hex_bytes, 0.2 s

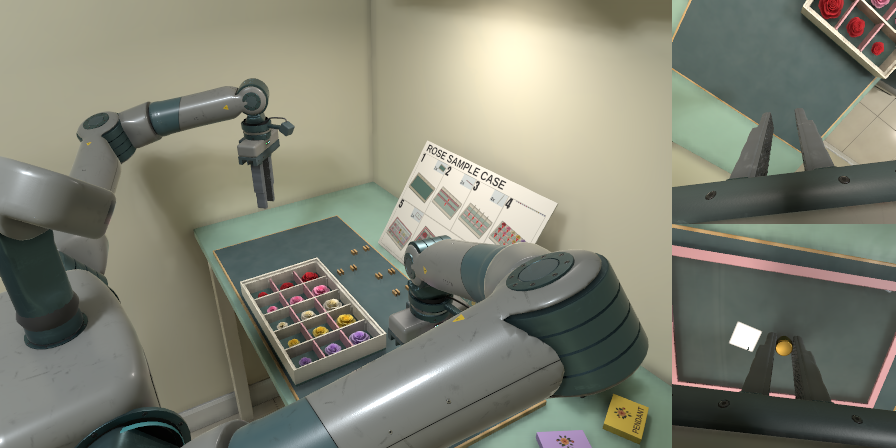R 124 689 640, -1 100 0, -89 -1 -46, 21. L -202 558 1133, 0 100 0, -31 0 -95, 30. Base. Camera 727, -2 49 87, 100 5 0

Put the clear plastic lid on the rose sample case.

7F78076FD800800800E87800800800800800800C49800800800
